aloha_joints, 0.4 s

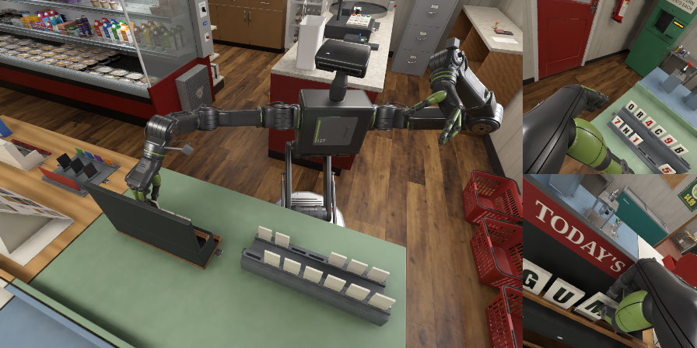R joints 115 79 -88 71 72 -72 15, 497 -635 198, 14 -8 -99, 89 -43 17, 0, tips 16 39 123, 17 55 125, 6 45 63, -10 43 56, -22 41 51. L joints 119 53 -50 120 89 -99 126, 377 144 399, 41 -73 -55, -83 -55 10, 96, tips 15 12 123, 21 -106 124, 4 -106 125, -13 -107 122, -28 -104 102. Torso joints 310. Base. Camera 959 -305 787, -70 0 -71, -1 100 0
[2.075, 0.922, -0.876, 2.102, 1.551, -1.722, 2.207, 1.00, 0.015, 0.012, 0.123, 0.021, -0.106, 0.124, 0.004, -0.106, 0.125, -0.013, -0.107, 0.122, -0.028, -0.104, 0.102, 2.011, 1.375, -1.531, 1.239, 1.258, -1.263, 0.267, 0.00, 0.016, 0.039, 0.123, 0.017, 0.055, 0.125, 0.006, 0.045, 0.063, -0.010, 0.043, 0.056, -0.022, 0.041, 0.051, 0.310, 0.000, 0.000, 0.000]

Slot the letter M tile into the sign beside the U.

[2.075, 0.922, -0.876, 2.102, 1.551, -1.721, 2.206, 1.00, 0.015, 0.012, 0.123, 0.021, -0.106, 0.124, 0.004, -0.106, 0.125, -0.013, -0.107, 0.122, -0.028, -0.104, 0.102, 2.010, 1.365, -1.532, 1.233, 1.253, -1.272, 0.268, 0.00, 0.018, 0.049, 0.120, 0.018, 0.046, 0.122, 0.006, 0.045, 0.063, -0.010, 0.044, 0.055, -0.021, 0.041, 0.051, 0.310, 0.000, 0.000, 0.000]
